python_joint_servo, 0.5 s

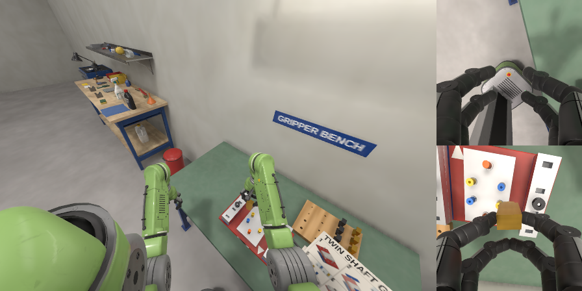R joints -24 9 48 57 116 152 64, 522 -2 249, 0 -1 -100, 25 97 -1, 23, tips 19 -19 146, 18 20 146, -18 5 142, -18 -5 141. L joints 30 -35 75 70 125 142 -131, 376 368 208, 0 0 -100, 71 -71 0, 33, tips 18 24 147, 18 -25 147, -18 -25 147, -18 25 146. Torso joints 847. Base. Camera 114 30 904, 72 25 -64, 33 -94 0
right.servo_j([-0.421, 0.164, 0.837, 0.998, 2.018, 2.661, 1.124])
right.gripper.move(0.023)
right.move_thumb(0.019, -0.019, 0.146)
right.move_index(0.018, 0.020, 0.146)
right.move_middle(-0.018, 0.005, 0.142)
right.move_ring(-0.018, -0.005, 0.141)
left.servo_j([0.526, -0.606, 1.309, 1.217, 2.175, 2.482, -2.279])
left.gripper.move(0.033)
left.move_thumb(0.018, 0.024, 0.147)
left.move_index(0.018, -0.025, 0.147)
left.move_middle(-0.018, -0.025, 0.147)
left.move_ring(-0.018, 0.025, 0.146)
torso.move(0.847)
base.move(0.000, 0.000, 0.000)

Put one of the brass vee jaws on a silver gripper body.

right.servo_j([-0.626, 0.207, 0.725, 1.003, 2.145, 2.517, 1.628])
right.gripper.move(0.008)
right.move_thumb(0.019, 0.012, 0.130)
right.move_index(0.018, -0.022, 0.122)
right.move_middle(-0.018, -0.023, 0.123)
right.move_ring(-0.018, 0.023, 0.123)
left.servo_j([0.525, -0.612, 1.329, 1.211, 2.162, 2.499, -2.290])
left.gripper.move(0.032)
left.move_thumb(0.018, 0.025, 0.147)
left.move_middle(-0.018, -0.024, 0.147)
torso.move(0.843)
